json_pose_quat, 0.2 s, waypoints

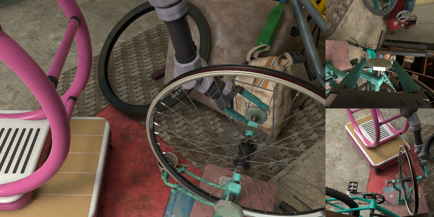R 920 -18 487, 84 -27 -46, 43 -17 89, 80. Camera 637 -709 1203, -1 71 -71, 100 1 0
{"arm": {"position": [0.920, -0.018, 0.487], "rotation": [0.414, 0.700, 0.491, 0.312], "gripper": 0.080}}

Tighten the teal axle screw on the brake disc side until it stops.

{"arm": {"position": [0.921, -0.018, 0.486], "rotation": [0.356, 0.733, 0.511, 0.274]}}
